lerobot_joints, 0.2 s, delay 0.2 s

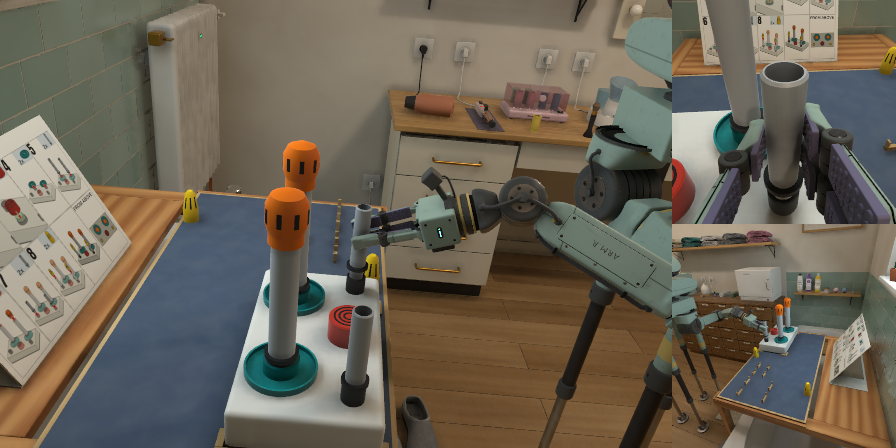R joints -107 79 76 139 122 46 -36, 693 181 182, 93 -8 -37, -8 -100 0, 24. Torso joints 576. Base. Camera 739 969 603, 0 -89 -46, -100 -4 8
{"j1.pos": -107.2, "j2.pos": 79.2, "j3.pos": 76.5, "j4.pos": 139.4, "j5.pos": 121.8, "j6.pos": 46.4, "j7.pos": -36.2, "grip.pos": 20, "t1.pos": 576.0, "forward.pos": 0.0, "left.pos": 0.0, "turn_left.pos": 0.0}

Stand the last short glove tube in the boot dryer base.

{"j1.pos": -107.6, "j2.pos": 77.8, "j3.pos": 78.1, "j4.pos": 139.7, "j5.pos": 123.6, "j6.pos": 46.2, "j7.pos": -35.8, "grip.pos": 16, "t1.pos": 576.0, "forward.pos": 0.0, "left.pos": 0.1, "turn_left.pos": 0.0}
